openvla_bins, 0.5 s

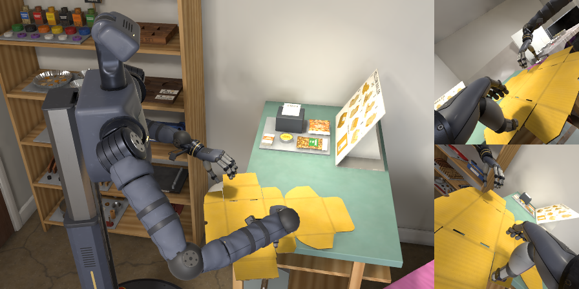R 187 279 1522, 2 71 70, 3 -70 71, 90, tips 15 -6 124, 21 99 125, 4 100 126, -12 99 122, -27 98 105. L 26 125 1753, 51 84 16, -67 27 69, 60, tips 15 -9 125, 21 -84 126, 4 -84 125, -12 -85 122, -27 -87 109. Base. Camera 1951, -2 -84 -54

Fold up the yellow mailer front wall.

138 135 115 138 128 128 239 128 128 128 128 128 128 128 128 128 128 128 128 128 128 128 128 128 128 128 128 128 161 128 128 128 128 128 128 128 128 128 128 128 128 128 128 128 128 128 128
